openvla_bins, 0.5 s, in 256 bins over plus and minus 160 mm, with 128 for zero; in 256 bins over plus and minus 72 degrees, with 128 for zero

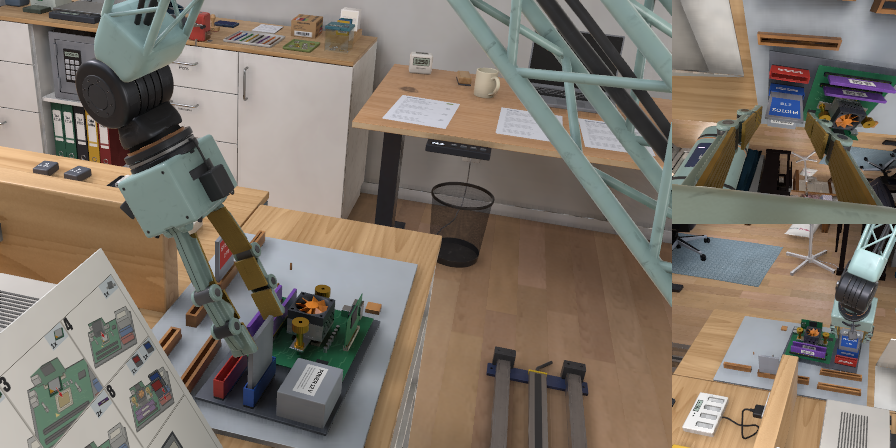R -109 126 953, 42 87 26, 31 -41 86, 81. Base. Camera 682, 7 -89 -45

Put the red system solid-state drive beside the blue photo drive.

123 91 134 119 121 153 117 128 128 128
